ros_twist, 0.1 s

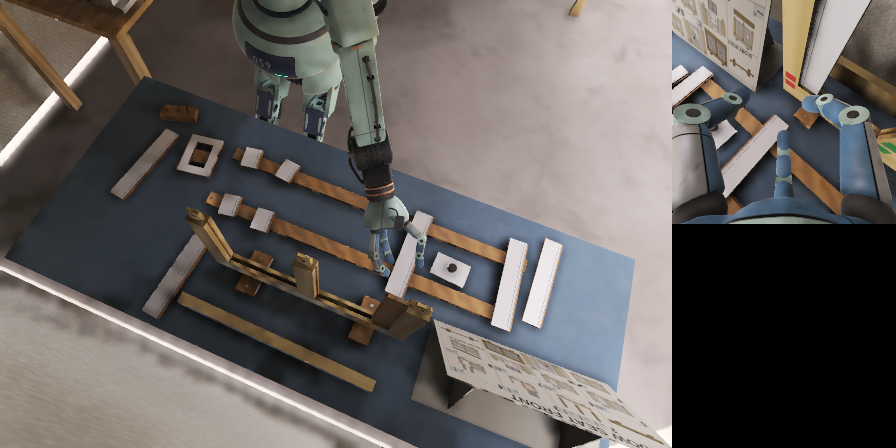R 487 499 161, 62 52 -59, 33 -85 -40, 61, tips 0 -51 147, 28 16 147, -28 16 146. Base. Camera 793 458 1026, -36 -12 -92, -38 92 3

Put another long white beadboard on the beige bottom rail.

twist: {linear: {x: -0.086, y: 0.018, z: -0.074}, angular: {x: -0.38, y: 1.02, z: 0.04}}
gripper: {position: 0.061}
thumb: {thumb_x: 0.000, thumb_y: 0.000, thumb_z: 0.000}
index: {index_x: 0.000, index_y: 0.000, index_z: 0.000}
middle: {middle_x: 0.000, middle_y: 0.000, middle_z: 0.000}
cmd_vel: {linear: {x: 0.000, y: 0.000}, angular: {z: 0.00}}
